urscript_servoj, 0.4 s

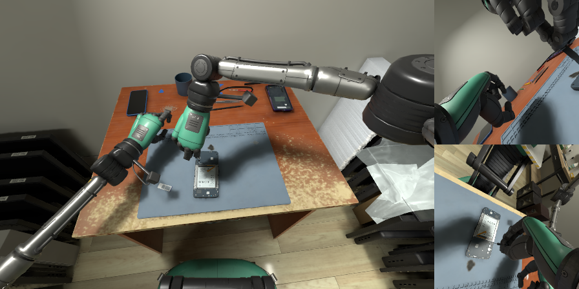R joints 93 15 -95 81 114 -78 -106, 439 59 845, 21 13 -97, -94 29 -17, 0, tips 15 36 125, 21 47 122, 4 52 123, -9 33 67, -19 34 62. L joints 4 39 -20 110 -20 -3 45, 555 162 822, 74 -24 -63, -53 37 -76, 11, tips 17 -29 106, 18 -65 108, 7 -44 74, -10 -40 66, -21 -39 60. Torso joints 216. Base. Head 0 44. Camera 148 0 1257, 60 0 -80, 0 -100 0
servoj([1.6258, 0.2619, -1.6625, 1.4136, 1.9960, -1.3569, -1.8486]) # right
rq_move(255) # right
set_thumb([0.015, 0.036, 0.125]) # right
set_index([0.021, 0.047, 0.122]) # right
set_middle([0.004, 0.052, 0.123]) # right
set_ring([-0.009, 0.033, 0.067]) # right
set_little([-0.019, 0.034, 0.062]) # right
servoj([0.0735, 0.6780, -0.3431, 1.9145, -0.3414, -0.0602, 0.7934]) # left
rq_move(227) # left
set_thumb([0.017, -0.029, 0.106]) # left
set_index([0.018, -0.065, 0.108]) # left
set_middle([0.007, -0.044, 0.074]) # left
set_ring([-0.010, -0.040, 0.066]) # left
set_little([-0.021, -0.039, 0.060]) # left
set_torso([0.216])
set_base([0.000, 0.000, 0.0000])
set_head([0.0025, 0.7664])

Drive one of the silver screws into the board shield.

servoj([1.6231, 0.2746, -1.6613, 1.4302, 1.9875, -1.3279, -1.7950]) # right
set_thumb([0.015, 0.041, 0.123]) # right
set_index([0.021, 0.046, 0.121]) # right
set_middle([0.004, 0.050, 0.122]) # right
set_ring([-0.009, 0.032, 0.068]) # right
set_little([-0.019, 0.033, 0.063]) # right
servoj([0.0740, 0.6780, -0.3433, 1.9135, -0.3412, -0.0595, 0.7936]) # left
rq_move(225) # left
set_thumb([0.017, -0.028, 0.106]) # left
set_base([0.000, 0.000, 0.0003])
set_head([0.0038, 0.7662])
